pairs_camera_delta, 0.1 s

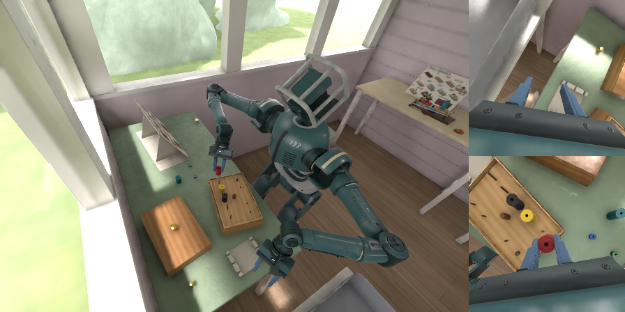R -80 67 1071, -16 91 38, -97 -21 10, 28. L 100 410 724, -33 84 43, -74 -52 43, 56. Base. Camera 949, 8 -71 -70

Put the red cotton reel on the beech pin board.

R: position x=+7 y=+3 z=+2 rotation rx=+0.0 ry=+0.0 rz=-0.4 grip=-27 | L: position x=+0 y=+0 z=+0 | base forward=+0 left=+0 turn_left=+0.0
